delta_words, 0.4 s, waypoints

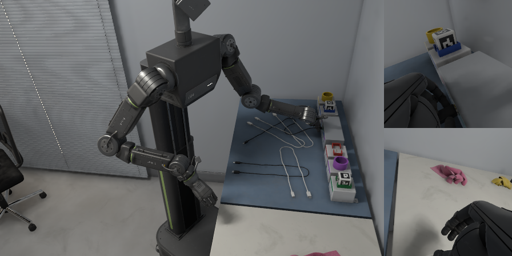R -14 1046 965, 27 94 20, 61 0 -80, 23, tips 13 22 105, 18 57 105, 3 57 105, -10 57 102, -23 59 92. L 589 1119 1477, 42 91 -7, -22 2 -97, 7, tips 12 -26 91, 15 -52 93, 5 -38 53, -9 -36 47, -18 -35 43. Base. Camera 1152, -5 58 81, 100 9 0

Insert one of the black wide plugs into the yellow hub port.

Rt500500500i500500500r500500500l500500500 L left 1 down 1 tipaway 0 open 7t501505500i499494499m500501506r500501503l500501502
